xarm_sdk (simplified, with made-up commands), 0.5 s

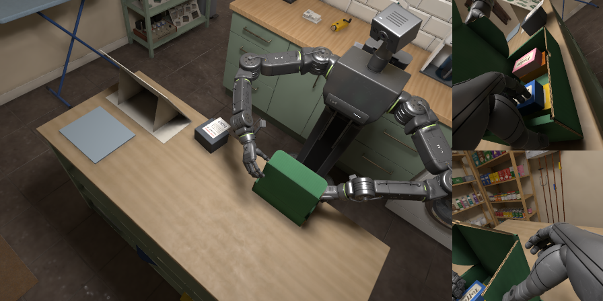R 592 -103 1022, -18 80 -57, 96 27 7, 68, tips 13 -5 105, 17 75 105, 3 74 106, -10 75 102, -23 76 91. L 485 112 904, 11 -12 -99, -40 90 -15, 59, tips 13 -4 104, 18 -75 106, 3 -76 106, -10 -76 102, -23 -77 91. Base. Camera 1200 66 1918, -51 -30 -81, -63 77 12
right.set_servo_cartesian([591.8, -103.1, 1021.5, 173.2, -54.9, 111.1])
right.set_gripper_position(712)
right.move_thumb(12.7, -5.2, 104.5)
right.move_index(17.4, 75.4, 105.2)
right.move_middle(3.3, 74.5, 105.6)
right.move_ring(-10.3, 75.4, 102.5)
right.move_little(-23.2, 76.4, 91.1)
left.set_servo_cartesian([485.5, 111.7, 904.2, -171.3, 3.0, -155.8])
left.set_gripper_position(621)
left.move_thumb(12.9, -3.7, 104.2)
left.move_index(18.2, -74.8, 105.5)
left.move_middle(3.4, -75.6, 106.2)
left.move_ring(-10.4, -75.8, 101.7)
left.move_little(-23.2, -77.0, 91.0)
base.move(0.0, 0.0, 0.0)

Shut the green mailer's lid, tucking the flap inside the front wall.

right.set_servo_cartesian([599.2, -156.9, 1018.8, 171.7, -51.6, 115.7])
right.set_gripper_position(638)
right.move_thumb(12.8, 2.2, 104.7)
right.move_index(17.6, 75.6, 104.8)
right.move_middle(3.3, 74.7, 105.7)
right.move_ring(-10.3, 75.7, 102.5)
right.move_little(-23.6, 77.2, 91.6)
left.set_servo_cartesian([465.0, 117.6, 979.7, -168.9, -0.6, -145.8])
left.set_gripper_position(614)
left.move_thumb(12.8, -3.8, 104.2)
left.move_index(17.3, -74.9, 105.5)
left.move_middle(3.3, -75.0, 105.4)
left.move_ring(-10.5, -76.4, 102.0)
left.move_little(-23.2, -77.2, 91.2)
base.move(0.0, 0.3, 0.0)
